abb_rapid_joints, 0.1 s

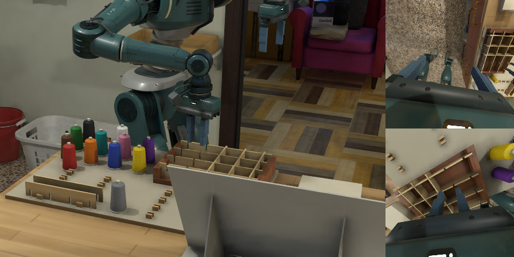R joints 18 78 -28 105 -103 84 114, 376 -443 132, 0 0 -100, -100 5 0, 28. L joints 104 2 -89 84 -76 93 -97, 410 -76 323, 0 0 -100, 0 -100 0, 110. Torso joints 466. Base. Camera 1154 -1819 772, -47 81 -36, 86 51 3
T_ROB_R: MoveAbsJ [18.0,78.0,-27.6,105.3,-103.4,84.2,113.6], vmax, fine, tool0;
T_ROB_R: g_MoveTo 28.2;
T_ROB_L: MoveAbsJ [103.9,1.9,-89.3,83.9,-76.3,92.5,-97.5], vmax, fine, tool0;
T_ROB_L: g_MoveTo 110.0;
Set_torso [465.5];
Set_base [0.0,0.0,0.0];

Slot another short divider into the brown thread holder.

T_ROB_R: MoveAbsJ [8.4,91.1,-27.5,106.0,-94.3,71.2,118.7], vmax, fine, tool0;
